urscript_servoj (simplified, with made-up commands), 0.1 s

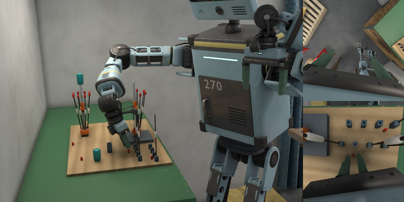R joints 107 45 -124 95 -70 70 56, 401 -273 52, -32 8 -95, 26 97 0, 21. L joints 130 69 -86 120 116 -111 56, 322 333 377, 0 0 -100, 0 -100 0, 110. Torso joints 507. Base. Camera 1262 924 625, -62 -74 -25, -76 65 -4
right: servoj([1.8640, 0.7861, -2.1691, 1.6660, -1.2177, 1.2204, 0.9697])
right: rq_move(206)
left: servoj([2.2603, 1.2040, -1.5031, 2.0889, 2.0208, -1.9380, 0.9764])
left: rq_move(0)
set_torso([0.507])
set_base([0.000, 0.000, 0.0000])

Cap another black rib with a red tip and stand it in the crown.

right: servoj([1.8394, 0.7871, -2.1732, 1.6688, -1.2347, 1.1920, 0.9725])
